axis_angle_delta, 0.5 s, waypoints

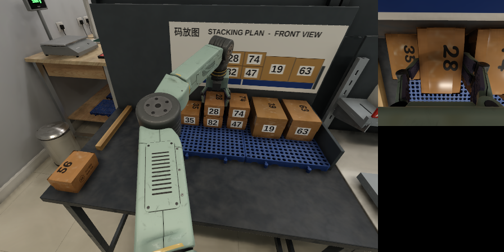R 941 -134 951, 26 -4 -97, -17 -99 0, 88. Base. Head -1 38. Camera 242 -2 1352, 79 -2 -61, -2 -100 0

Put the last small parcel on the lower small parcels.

position: -2.8 2.0 13.8; rotation: -0.07 1.00 -0.04 0.9
base: 0.0 0.0 0.0
head: -0.2 0.0
